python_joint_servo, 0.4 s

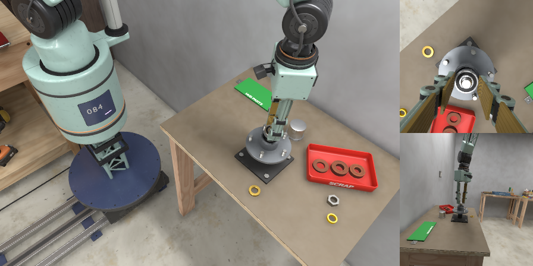R joints -26 36 110 0 34 162, 675 314 166, 0 0 -100, -70 71 0, 45. Torso joints 143. Base. Camera 947 -194 805, -48 40 -78, 65 76 0
arm.servo_j([-0.455, 0.630, 1.923, -0.006, 0.588, 2.825])
arm.gripper.move(0.045)
torso.move(0.143)
base.move(0.000, 0.000, 0.000)

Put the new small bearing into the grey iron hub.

arm.servo_j([-0.454, 0.638, 1.930, -0.002, 0.571, 2.176])
arm.gripper.move(0.036)
